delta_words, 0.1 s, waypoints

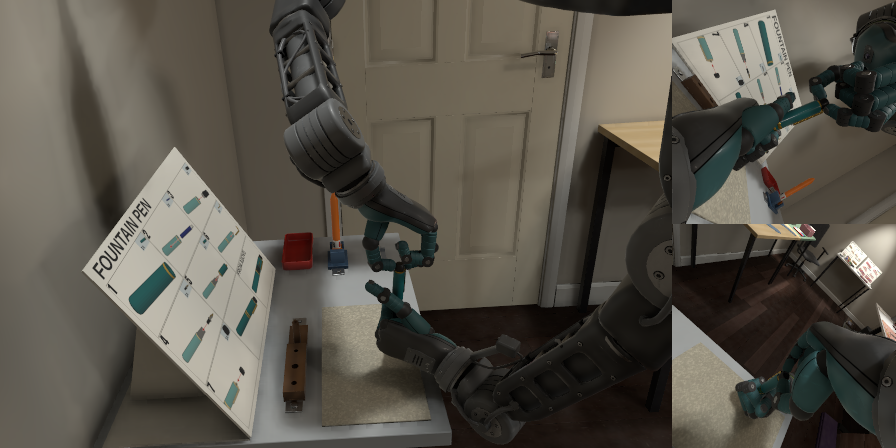R 66 400 651, -5 100 -5, 98 6 19, 3, tips 17 32 106, 19 58 108, 6 43 74, -10 40 66. L 59 459 708, -13 -31 94, 98 11 17, 0, tips 65 -96 79, 23 -46 56, 5 -44 52, -12 -42 47. Base. Camera 559, -2 44 90, 100 6 0

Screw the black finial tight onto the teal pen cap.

R down 1 near 1 tipaway 0 close 3t501510495i502490495m500500497r500500497 L right 1 tipaway 0t500501500i500496499m500496501r500497499 B500500500
